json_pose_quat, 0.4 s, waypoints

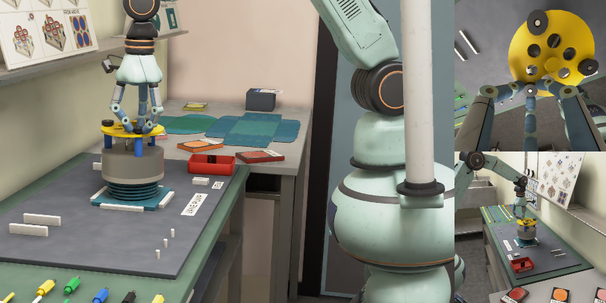R 477 190 189, 1 0 -100, -81 -59 -1, 23, tips 0 -19 146, 18 9 147, -16 10 146. Base. Camera 67 1431 465, 17 -95 -24, -98 -18 3
{"arm": {"position": [0.477, 0.190, 0.189], "rotation": [0.003, -0.892, 0.453, -0.006], "gripper": 0.023, "thumb": [0.000, -0.019, 0.146], "index": [0.018, 0.009, 0.147], "middle": [-0.016, 0.010, 0.146]}, "base": [0.000, 0.000, 0.000]}

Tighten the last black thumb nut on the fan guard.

{"arm": {"rotation": [0.003, -0.931, 0.364, -0.005], "gripper": 0.032, "thumb": [0.000, -0.023, 0.146], "index": [0.022, 0.012, 0.147], "middle": [-0.020, 0.013, 0.146]}}
